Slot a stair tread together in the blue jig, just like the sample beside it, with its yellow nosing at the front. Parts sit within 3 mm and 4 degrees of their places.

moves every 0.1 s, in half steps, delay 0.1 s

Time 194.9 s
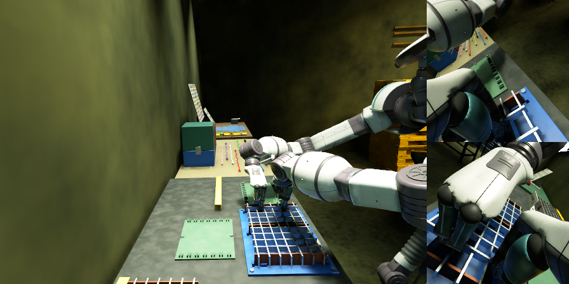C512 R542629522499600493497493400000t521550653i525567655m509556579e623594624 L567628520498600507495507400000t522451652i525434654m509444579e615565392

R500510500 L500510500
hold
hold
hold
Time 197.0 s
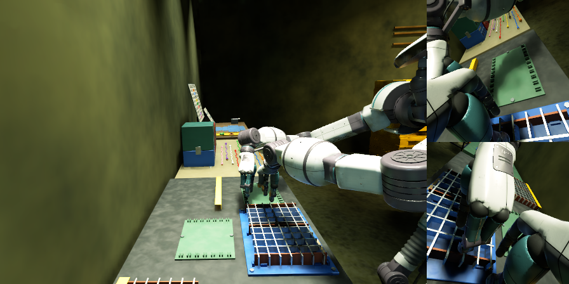C512 R532618543501600497458497409019t521530653i523587655m509553590e627588636 L550617527501600504535503406020t522470654i522414655m509446590e608556399

R468500568504536499500m500500503e516482531 L446500520496464499500m500500503
R466500568504536499500m500501502 L444502522496464499500m500499502
R466500568505536497500 L444502522496462499500
R468502566503536496500m500501501 L444502522496462499500
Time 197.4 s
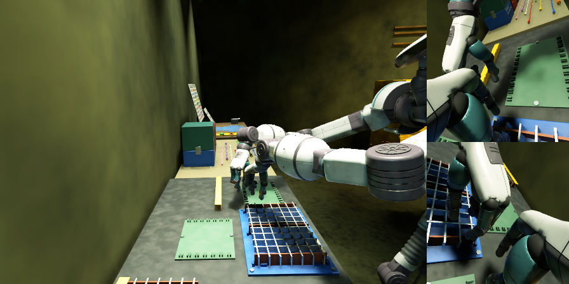C512 R525618558503600499435502424020t521530653i523587655m509554592e630584641 L538617532503600501559499419020t522470654i523414655m509446593e603555408

R468500566502536498500 L444502522496464497500
R466500568504534499500 L446502522496464497500e476492549
R466500568505534497500 L446502522496462499500
R466500566505536497500 L444500522494462499500
